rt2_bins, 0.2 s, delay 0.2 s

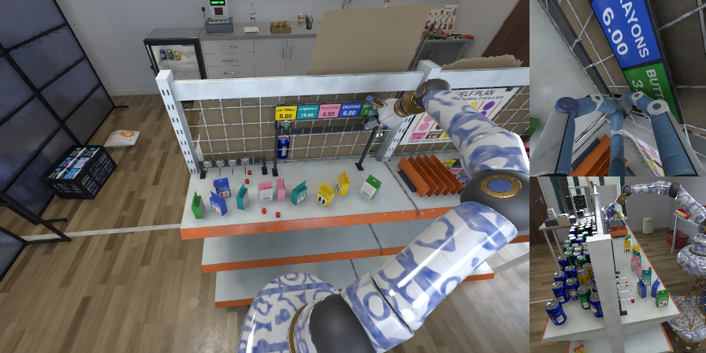R 658 -331 240, 67 4 -74, 42 -84 34, 9, tips 0 -11 132, 15 9 149, -9 4 132. Base. Camera 19 142 681, 68 -8 -73, -11 -99 0

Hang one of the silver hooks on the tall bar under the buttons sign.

0 128 128 124 128 128 128 255 128 128 128 128 128 128 128 128 128 128 128 128
